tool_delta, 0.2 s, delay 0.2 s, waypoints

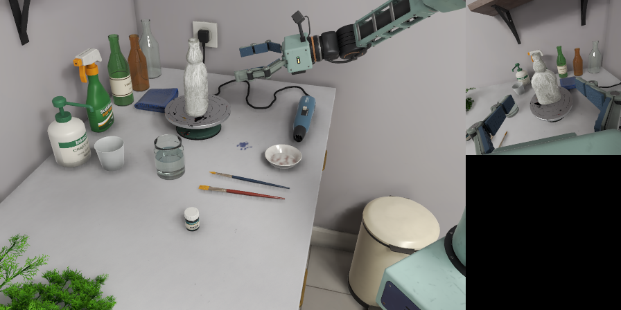R 13 461 1034, -97 24 9, 10 0 100, 138. Camera 659, 0 58 81, 100 0 0

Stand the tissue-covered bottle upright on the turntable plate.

R500501500500500500500
